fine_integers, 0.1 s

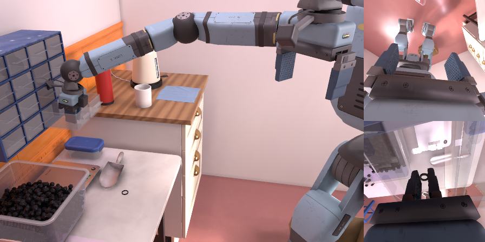R 673 -771 1034, 12 -12 -99, -71 -70 0, 16. L 431 -43 1339, 0 0 -100, 0 -100 0, 94. Camera 899 268 1529, -49 -74 -46, -83 55 -1
67288,-77058,103428,28290,-11778,2421,1649,43067,-4346,133853,31416,4,-8,9400

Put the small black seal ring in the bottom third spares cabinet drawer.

67205,-77002,103027,28347,-11656,2426,3149,43039,-4335,133860,31415,5,-7,9400
